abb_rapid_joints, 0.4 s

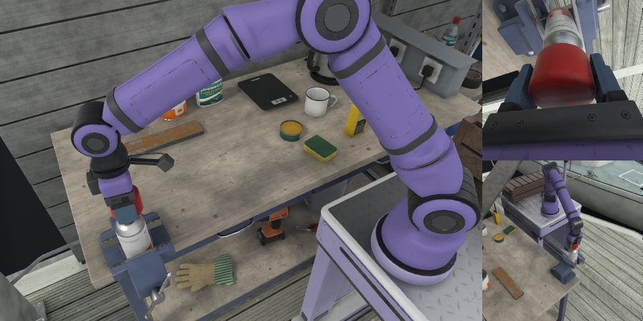R joints 46 35 26 88 -13 62 -9, 815 -373 1157, 0 6 -100, 14 99 6, 65. Camera 831 146 1737, -35 -62 -70, -87 49 0
MoveAbsJ [46.0,34.6,26.2,88.5,-12.9,61.7,-9.4], vmax, fine, tool0;
g_MoveTo 64.6;

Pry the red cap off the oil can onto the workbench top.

MoveAbsJ [54.5,30.0,29.1,97.8,-14.5,57.3,-27.6], vmax, fine, tool0;
g_MoveTo 54.6;
